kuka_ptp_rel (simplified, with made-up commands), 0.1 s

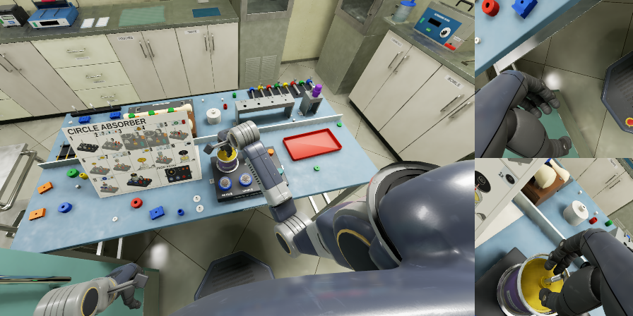R joints -7 17 -5 96 -1 -75 4, 522 -115 141, 0 0 -100, 99 14 0, 24, tips 15 27 124, 24 66 125, 6 66 125, -10 40 66, -22 39 59. L joints -26 -51 26 133 19 -76 7, 157 252 93, -47 0 -88, -88 0 47, 40, tips 15 -19 124, 21 -74 125, 4 -74 126, -12 -75 122, -27 -77 109. Torso joints 740. Base. Head -18 56. Camera 99 -21 739, 53 -17 -83, -31 -95 0

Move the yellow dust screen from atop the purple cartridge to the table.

R: PTP_REL {A1 0.02, A2 -0.23, A3 0.00, A4 -0.37, A5 0.00, A6 0.60, A7 -0.02}
R: GRIP(22.4)
R: SET_thumb({thumb_x 0.0, thumb_y 1.6, thumb_z 0.0})
R: SET_index({index_x 0.0, index_y -2.0, index_z -0.6})
R: SET_middle({middle_x 0.0, middle_y -2.4, middle_z -0.5})
L: GRIP(40.3)
